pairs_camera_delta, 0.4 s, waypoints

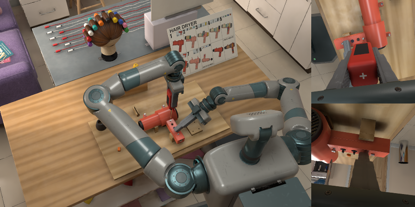R 105 126 1657, -74 63 25, 44 73 -53, 0. L 75 -14 1563, 0 59 80, -33 -76 56, 42. Base. Camera 1502, 0 -59 -80

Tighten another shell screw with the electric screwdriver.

R: position x=+0 y=+2 z=+3 rotation rx=+0.1 ry=+0.4 rz=-0.3 | L: position x=+1 y=+11 z=+15 rotation rx=+0.0 ry=-0.1 rz=-0.1 grip=-10 | base forward=+0 left=+0 turn_left=+0.0
